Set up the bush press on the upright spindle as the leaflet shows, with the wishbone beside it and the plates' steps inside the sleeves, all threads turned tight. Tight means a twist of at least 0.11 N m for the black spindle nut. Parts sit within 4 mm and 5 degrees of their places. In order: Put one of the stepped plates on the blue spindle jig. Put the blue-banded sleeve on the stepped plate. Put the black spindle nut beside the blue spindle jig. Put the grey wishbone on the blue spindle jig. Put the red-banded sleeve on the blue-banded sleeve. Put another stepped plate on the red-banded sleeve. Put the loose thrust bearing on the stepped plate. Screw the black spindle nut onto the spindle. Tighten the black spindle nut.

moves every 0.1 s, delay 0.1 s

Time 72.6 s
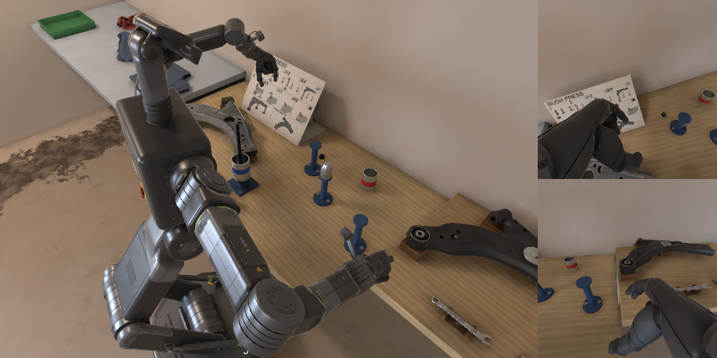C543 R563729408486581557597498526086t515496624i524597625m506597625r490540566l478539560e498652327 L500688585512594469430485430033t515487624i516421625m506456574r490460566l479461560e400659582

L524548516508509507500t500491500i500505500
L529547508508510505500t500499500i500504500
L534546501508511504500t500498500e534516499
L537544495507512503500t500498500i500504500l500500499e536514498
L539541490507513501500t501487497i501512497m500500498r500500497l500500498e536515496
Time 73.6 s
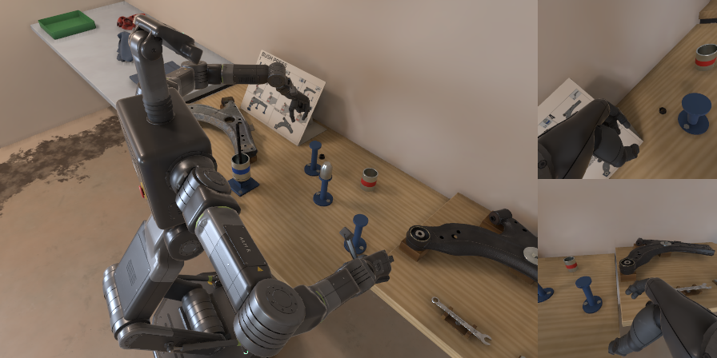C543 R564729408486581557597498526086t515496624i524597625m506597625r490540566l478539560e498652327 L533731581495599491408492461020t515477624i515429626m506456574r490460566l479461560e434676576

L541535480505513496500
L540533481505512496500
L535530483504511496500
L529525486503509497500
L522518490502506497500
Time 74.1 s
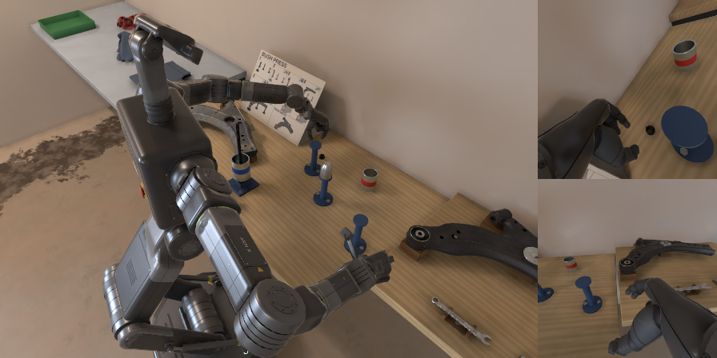C543 R564729408486581557597499526086t515496624i524597625m506597625r490540566l478539560e498652327 L551747573498600499402498480020t515478624i515429626m506456574r490460566l479461560e451684566

L515512493502504498500
L507505497
L502501499500501499500
hold
hold
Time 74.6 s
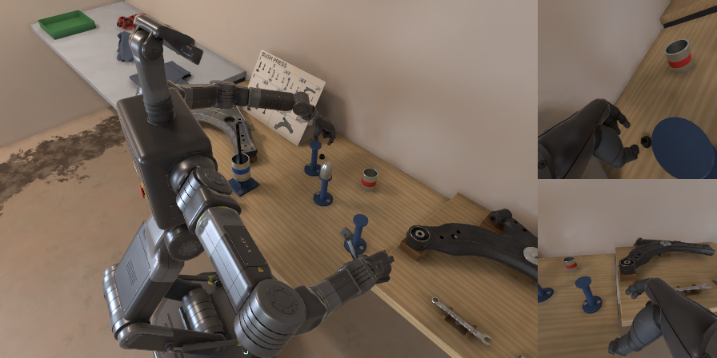C543 R564729408486581557597498526086t515496624i524597625m506597625r490540566l478539560e498652327 L555751571500600500401500484020t515478624i515429626m506456574r490460566l479461560e455686562

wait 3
L498500501
hold
hold
L499499501
hold
hold
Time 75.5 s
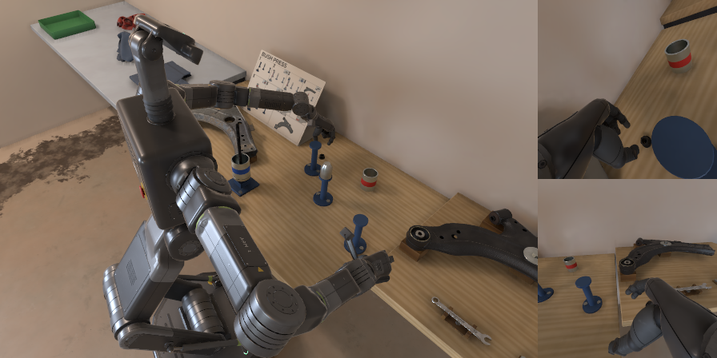C543 R564729408486581557597498526086t515496624i524597625m506597625r490540566l478539560e498652327 L555751571500600500401500483020t515478624i515429626m506456574r490460566l479461560e455686563

L499510501
L499521501500501500500
L499530500
L500530500
L499527500e507509489
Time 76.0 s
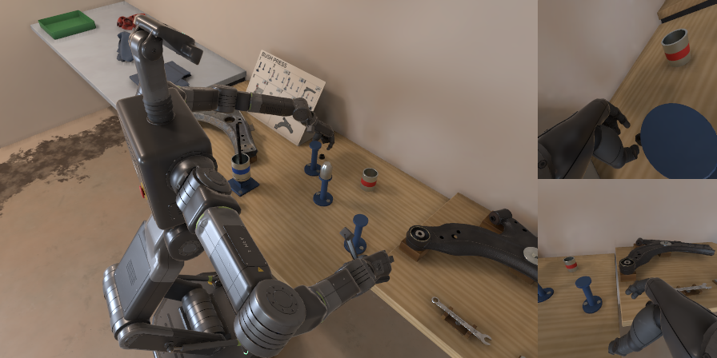C543 R564729408486581557597498526086t515496624i524597625m506597625r490540566l478539560e498652327 L555761571500600500401499484020t515478624i515429626m506456574r490460566l479461560e457690558

L499520501e506505492
L499510501
hold
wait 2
Lt500495500i500506499
hold
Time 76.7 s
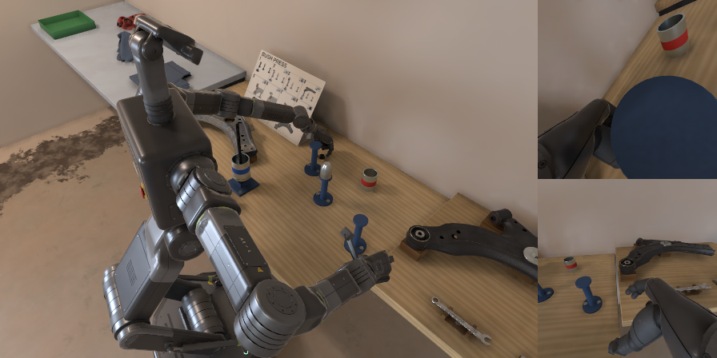C543 R564729408486581557597498526086t515496624i524597625m506597625r490540566l478539560e498652327 L555766571500600500401500484020t515478624i515429626m506456574r490460566l479461560e459692556

Lt500495500i500506500
Lt500496500i500504500
Lt500496500i500504500
Li500505500
Lt500496500
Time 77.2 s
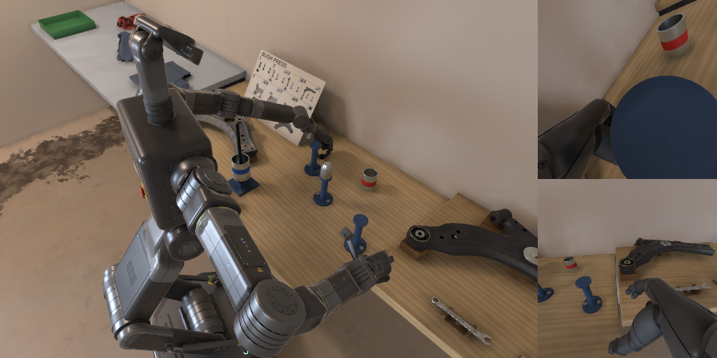C543 R564729408486581557597498526086t515496624i524597625m506597625r490540566l478539560e498652327 L555766571500600500401500484009t515471624i515437625m506456574r490460566l479461560e459692556

Lt500501500i500501500
Lt501494498i501506498m500500499r500500499l500500499
Lt501487496i502512495m500500497r500500497l501500497
Lt502483495i503515494
L499500500m500500497r500500497
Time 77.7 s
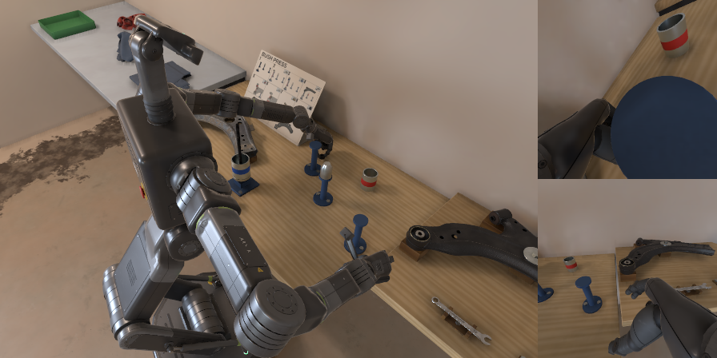C543 R564729408486581557597498526086t515496624i524597625m506597625r490540566l478539560e498652327 L555766571500600500401500484006t515469624i516440625m506456573r490460565l479461559e459692556

Lt501483495i502514495m500500497r500500497l501500497
Lm500500497
Lm500500497r500500497
Lt502484495m500500497r500500497l500500498
hold
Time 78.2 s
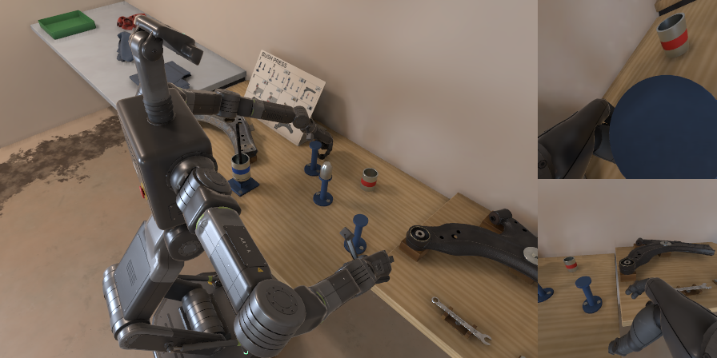C543 R564729408486581557597498526086t515496624i524597625m506597625r490540566l478539560e498652327 L555767571500600500401500484006t515469624i516440625m506456568r490460560l479461555e459692556

L499497501m500500497r500499497l500500498
L499488501
L498477500m500500497l500499499
L492465498500501500500
L485457495500502500500m500499498r499499499l500499499
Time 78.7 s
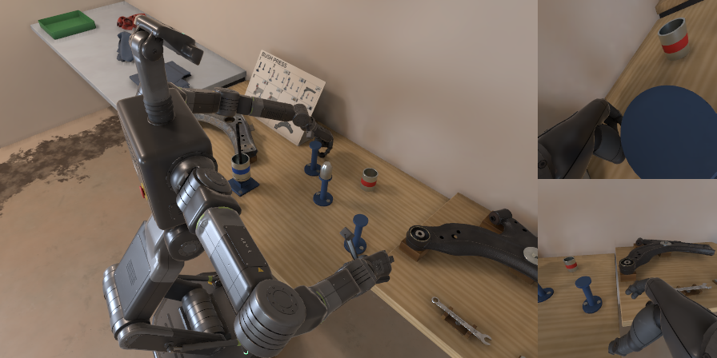C543 R564729408486581557597499526086t515496624i524597625m506597625r490540566l478539560e498652327 L555763571500600500401500484006t515469624i516440625m506456565r490459557l479460552e457690558

L475453491500502500500
L467454486500503500500
L461456484r500498499l500499499
L458459482499503500500e460481523
L456461482e460480520
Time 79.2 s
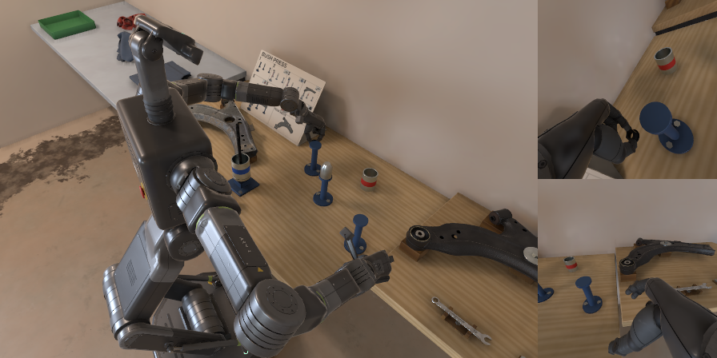C543 R564729408486581557597498526086t515496624i524597625m506597625r490540566l478539560e498652327 L541740565500600501401500488006t515469624i516440625m507455563r490457556l478459551e437681574

L455463481499503501500
L455465479499503501500
L455468476499503501500
L455473471499503501500
L456478466499503501500
